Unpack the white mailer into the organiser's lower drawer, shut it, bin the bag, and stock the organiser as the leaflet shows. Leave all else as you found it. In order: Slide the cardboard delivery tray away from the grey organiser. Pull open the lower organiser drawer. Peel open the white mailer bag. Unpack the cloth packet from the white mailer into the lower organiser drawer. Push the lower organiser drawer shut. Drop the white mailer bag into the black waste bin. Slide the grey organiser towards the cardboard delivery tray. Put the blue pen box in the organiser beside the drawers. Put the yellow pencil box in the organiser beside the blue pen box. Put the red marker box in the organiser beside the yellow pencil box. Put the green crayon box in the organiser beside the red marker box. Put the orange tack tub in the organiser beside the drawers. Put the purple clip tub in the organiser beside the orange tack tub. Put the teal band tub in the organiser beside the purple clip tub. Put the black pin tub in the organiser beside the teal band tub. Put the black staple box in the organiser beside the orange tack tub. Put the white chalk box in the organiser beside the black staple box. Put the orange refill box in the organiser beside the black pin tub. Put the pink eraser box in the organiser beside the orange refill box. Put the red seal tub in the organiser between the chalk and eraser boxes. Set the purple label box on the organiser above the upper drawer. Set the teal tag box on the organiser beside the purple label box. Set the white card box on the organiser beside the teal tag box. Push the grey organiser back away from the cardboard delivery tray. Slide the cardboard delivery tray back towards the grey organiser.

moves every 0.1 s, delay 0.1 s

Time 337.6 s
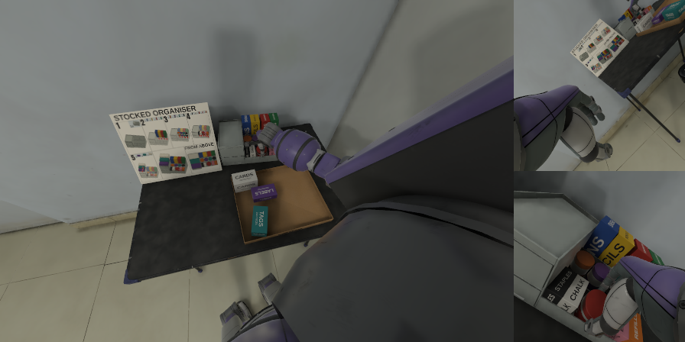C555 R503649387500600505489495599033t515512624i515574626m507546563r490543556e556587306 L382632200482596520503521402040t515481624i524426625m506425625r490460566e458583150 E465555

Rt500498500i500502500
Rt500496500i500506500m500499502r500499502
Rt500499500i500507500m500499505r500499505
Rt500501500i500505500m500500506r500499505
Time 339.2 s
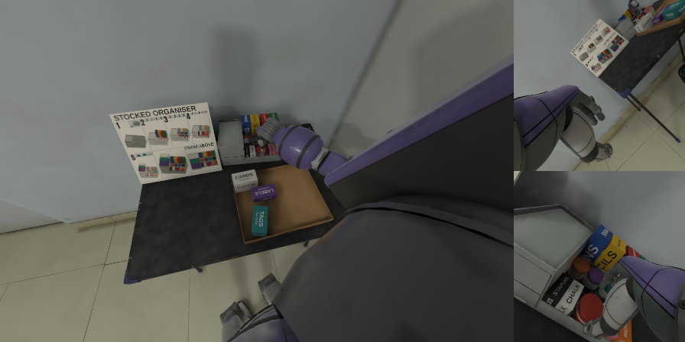C555 R503640383500600506489494599045t515507625i515591625m507544574r490540566e562586304 L382632200482596520503521402040t515481624i524426625m506425625r490460566e458583150 E465555

R502493453499499500500
R502500448498498500500
R502507449498497500500
R502511449498496500500
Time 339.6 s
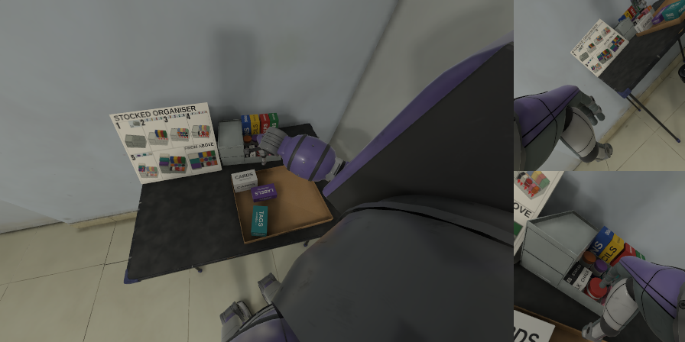C555 R504638364500600505487495599047t515505624i515589626m507544574r490540566e572588294 L382632200482596520503521402040t515481624i524426625m506425625r490460566e458583150 E465555

R502514450497496500500
R502517452497495500500
R501516457498496500500e513500481
R500512468498497500500e509500487
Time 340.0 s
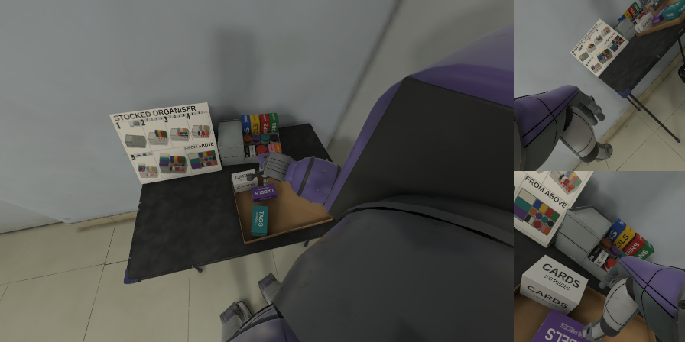C555 R505644344500600502481498598047t515505624i515589626m507544574r490540566e578589286 L382632200482596520503521402040t515481624i524426625m506425625r490460566e458583150 E465555

R500508480
R500504492499499500500
R500500499
hold
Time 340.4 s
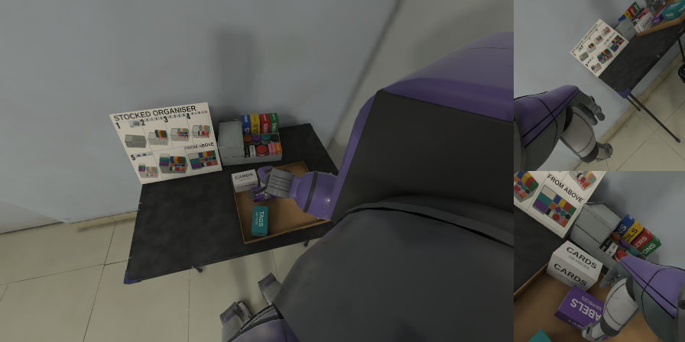C555 R505647335500600500479500598047t515505624i515589626m507544574r490540566e580588282 L382632200482596520503521402040t515481624i524426625m506425625r490460566e458583150 E465555

hold
R500510500
R501520500500499499500
R501522500
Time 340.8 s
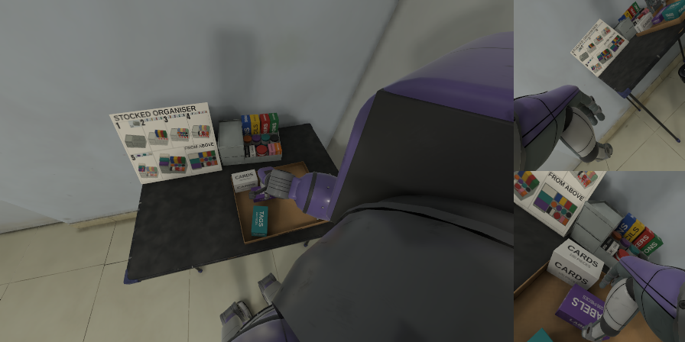C555 R505650335500600500478500598047t515505624i515589626m507544574r490540566e580589281 L382632200482596520503521402040t515481624i524426625m506425625r490460566e458583150 E465555

R500518501
R500511500
hold
hold
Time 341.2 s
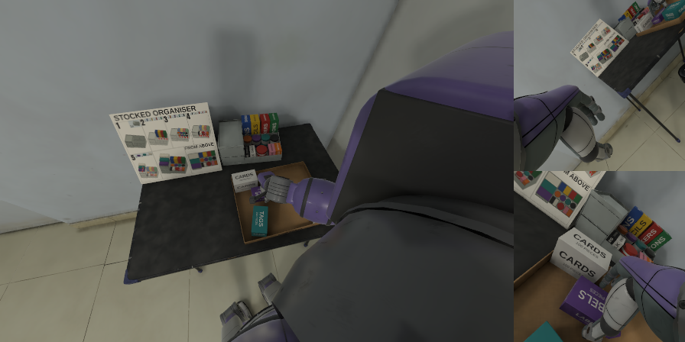C555 R505656335501600500477500597047t515505624i515589626m507544574r490540566e578591280 L382632200482596520503521402040t515481624i524426625m506425625r490460566e458583150 E465555

Rt500502500i500499500
Rt500504500i500497500
Rt500504500
Rt500504500i500497500
Rt500504500i500497500
Ri500496500
Rt500504500
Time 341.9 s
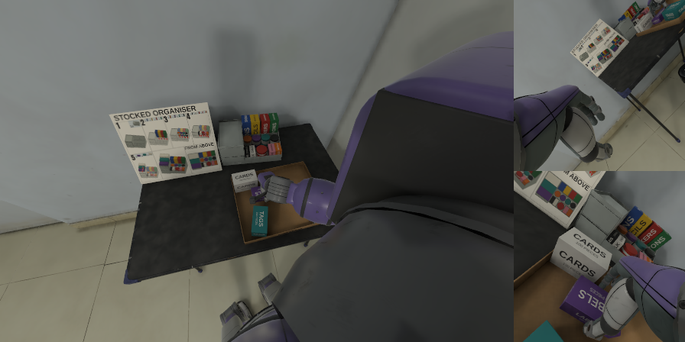C555 R505656335501600500477500597039t515510624i515585626m507544574r490540566e578591280 L382632200482596520503521402040t515481624i524426625m506425625r490460566e458583150 E465555

Ri500496500
Rt500503500i500496500
Rt500503500i500496500
Rt500501500i500499500
Rt500506499i500495499m500500498r500500498
Rt501508499i501492499m500500497r500500497
Rm500500497
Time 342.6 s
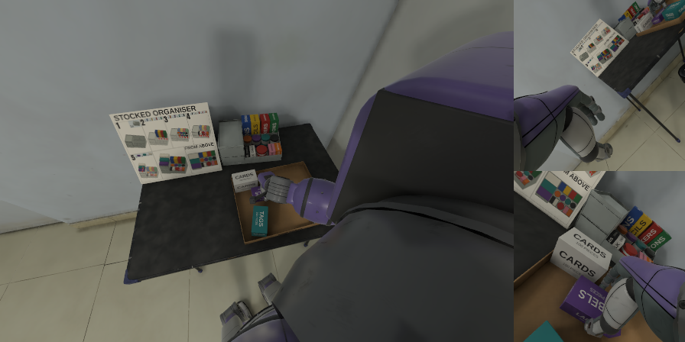C555 R505656335501600500477500597033t515514624i515580625m507544573r490540565e578591280 L382632200482596520503521402040t515481624i524426625m506425625r490460566e458583150 E465555

Rt501509499i501491499m500500497r500500497
Ri500491499m500500497r500500497
Rm500500497
R500497500m500500497r500500497
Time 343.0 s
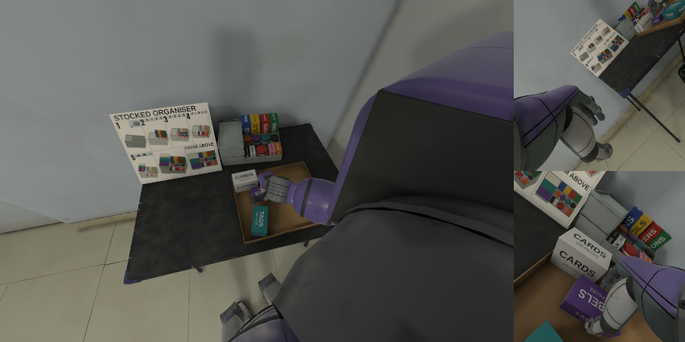C555 R505656335501600500477500597032t515514624i515580625m507544569r490540561e578591280 L382632200482596520503521402040t515481624i524426625m506425625r490460566e458583150 E465555

R500486500
R500472500t500509499m500500497r500501497
R499461500
R498454502m500500497r500501498e508489514
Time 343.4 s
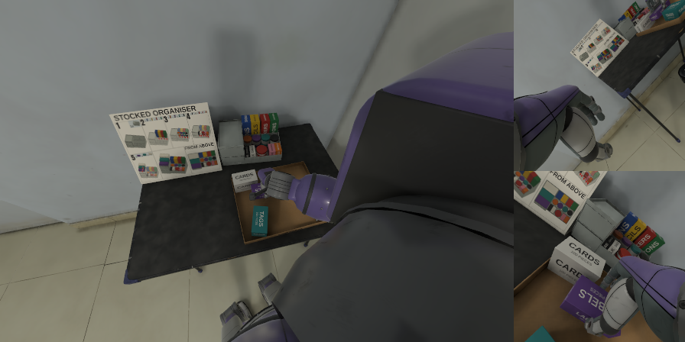C555 R505648335500600500478500597032t515514624i515580625m507544566r490541558e580589281 L382632200482596520503521402040t515481624i524426625m506425625r490460566e458583150 E465555

R494454508e500491520
R488458517500501500500e489497523
R480470527500502500500m500501498r500501499
R474482535500503500500
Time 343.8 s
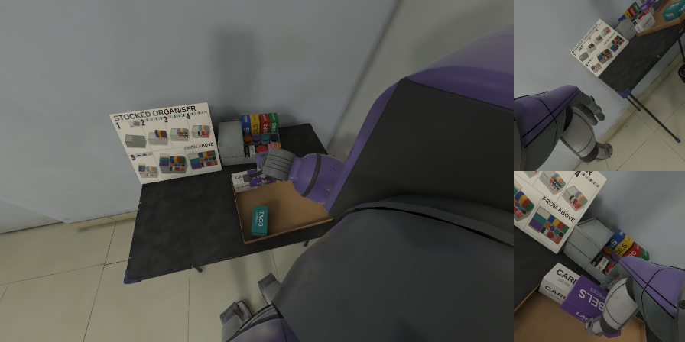C555 R500628342500600500479500598032t515514624i515580625m507544564r490542557e576587291 L382632200482596520503521402040t515481624i524426625m506425625r490460566e458583150 E465555

R472488539
R471491541500502500500
R471492541500503500500
R471492540500503500500
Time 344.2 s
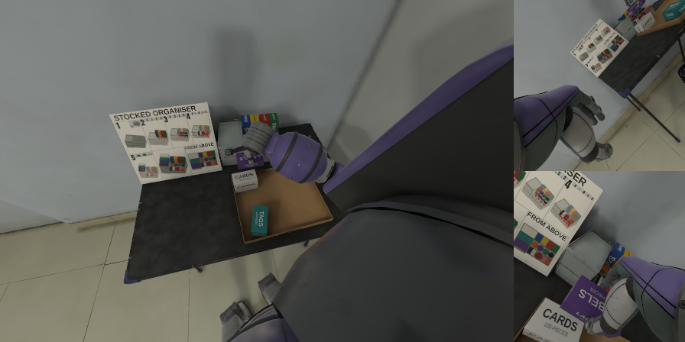C555 R489625357501600500482500598033t515514624i515580625m507545562r490542556e563589299 L382632200482596520503521402040t515481624i524426625m506425625r490460566e458583150 E465555

R470491541500503500500
R471491540501503501500e461489524
R471493540501503501500
R474496537501502500500
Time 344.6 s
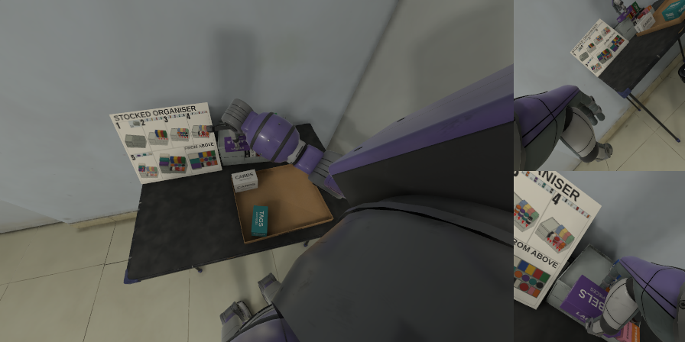C555 R476621374500600499487501599033t515514624i515580625m507545562r490542556e545586309 L382632200482596520503521402040t515481624i524426625m506425625r490460566e458583150 E465555

R480502528
R488508517501501500500
R495507508
hold
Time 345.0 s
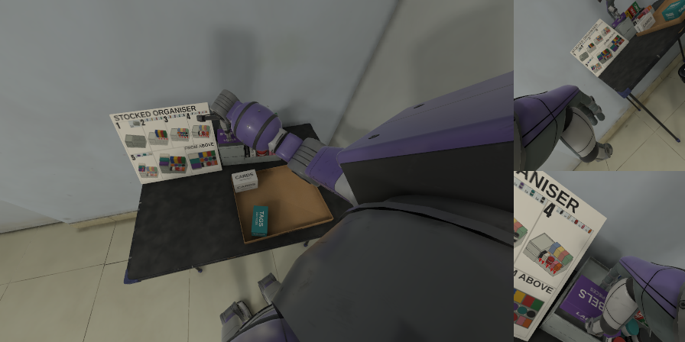C555 R469622385501600499488501599033t515514624i515580625m507545562r490542556e532582315 L382632200482596520503521402040t515481624i524426625m506425625r490460566e458583150 E465555

hold
hold
R502506498
R503511496500499501500
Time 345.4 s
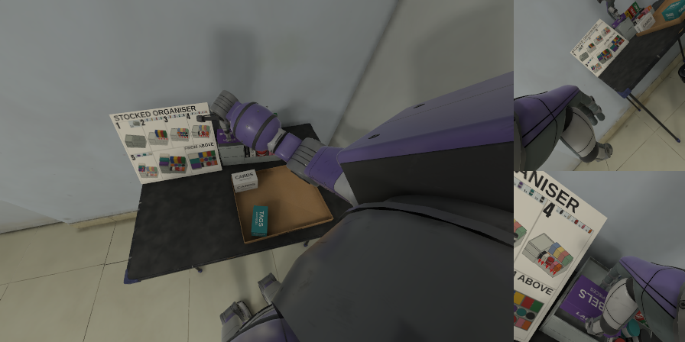C555 R469623385501600500488500599033t515514624i515580625m507545562r490542556e531582315 L382632200482596520503521402040t515481624i524426625m506425625r490460566e458583150 E465555

R502512494t499509499r500501500
R501509495t499507500i501493500
R500505497t500502500i500498500r499500500
Rt501499500i500501500r500499500
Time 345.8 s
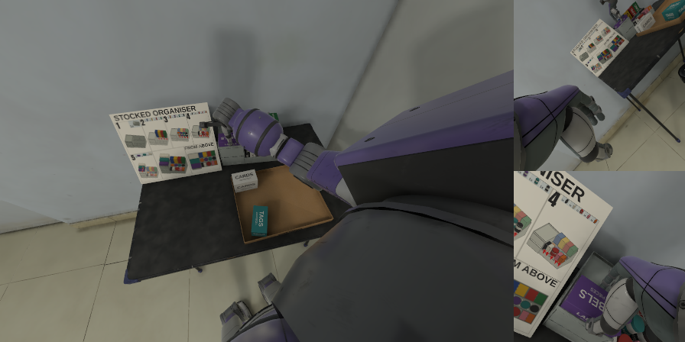C555 R469627383500600500488500599033t514514624i515580625m507545562r490543556e533584313 L382632200482596520503521402040t515481624i524426625m506425625r490460566e458583150 E465555

R500500499t501498500i500501500
Rt500498500i500501500
Rt500497500i500502500
Rt500497500i500502500
hold
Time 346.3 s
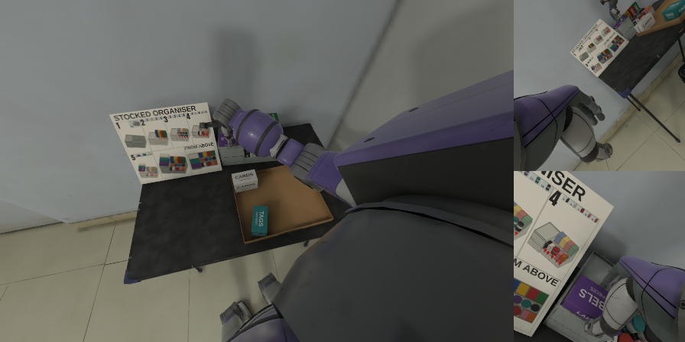C555 R469627383500600500488500599038t515511624i515584625m507545562r490542556e533584313 L382632200482596520503521402040t515481624i524426625m506425625r490460566e458583150 E465555

hold
Rt500499500m500499505r500499504
Rm500499506r500499505
Rm500500506r500499505
Rm500500506r500499506
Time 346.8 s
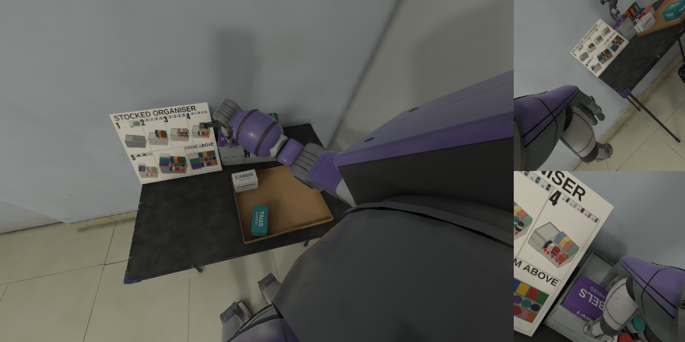C555 R469627383500600500488500599039t515509624i515584625m507544568r490541561e533584313 L382632200482596520503521402040t515481624i524426625m506425625r490460566e458583150 E465555

R500498500t500497500i500503500m500500506r500499505
R501488497t500495500i500504500
R504478492t500496500
R510478476r500500501
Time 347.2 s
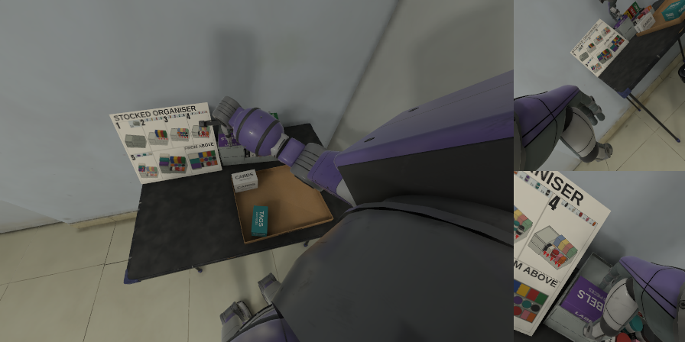C555 R470624382500600500488500599044t515506624i515588625m507544573r490540565e534584313 L382632200482596520503521402040t515481624i524426625m506425625r490460566e458583150 E465555

R515485460500498500500
R518495453500492500500e538511485
R518503453500486499500e542507484
R517509457499482499500e542503484
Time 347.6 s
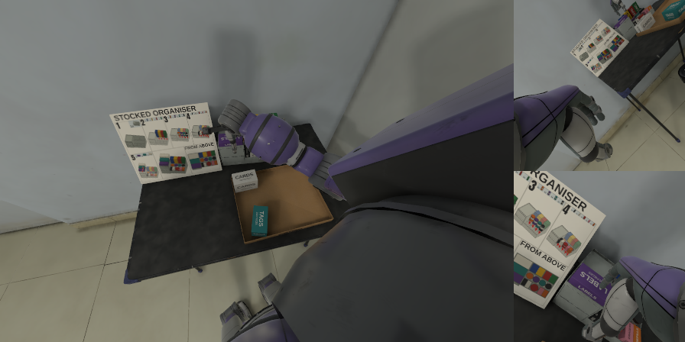C555 R477619363500600501477499597046t515505624i515588625m507544574r490540566e550588306 L382632200482596520503521402040t515481624i524426625m506425625r490460566e458583150 E465555

R514511464499481500500e539499486
R512514467499481500500e537496488
R512514468499480500500
R512513470500480500500
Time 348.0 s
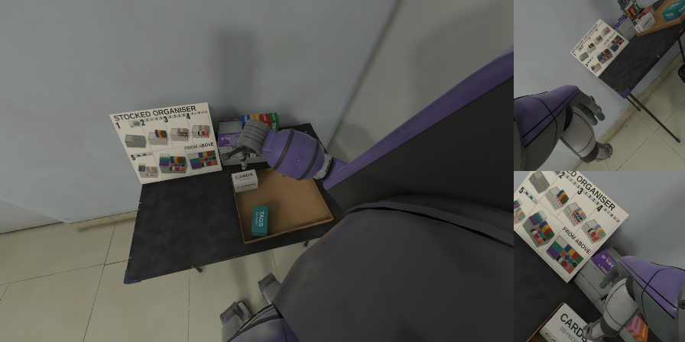C555 R483624348500600501450499587046t515505624i515588625m507544574r490540566e566586301 L382632200482596520503521402040t515481624i524426625m506425625r490460566e458583150 E465555

R511513471500481500500
R511513470499481500500
R511512470499481500500
R512512471500481500500
